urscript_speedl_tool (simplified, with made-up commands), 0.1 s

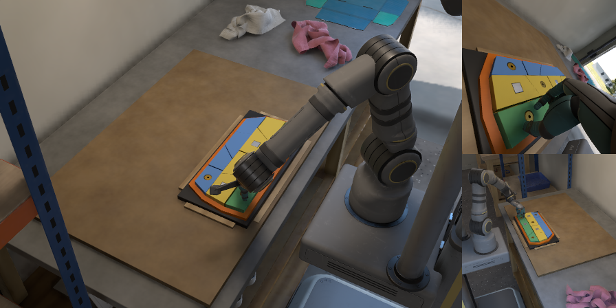R 40 898 826, 3 100 7, -2 -7 100, 14, tips 13 20 105, 13 58 106, 6 37 56. Base. Camera 1798, 1 69 73, 100 -1 0

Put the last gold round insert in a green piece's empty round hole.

speedl(in_tool([0.000, 0.001, -0.013, 0.00, 0.00, 0.00]), a=5)
rq_move(208)
set_thumb([0.000, 0.000, 0.000])
set_index([0.000, 0.000, 0.000])
set_middle([-0.005, -0.001, 0.010])
set_base([0.000, 0.000, 0.00])
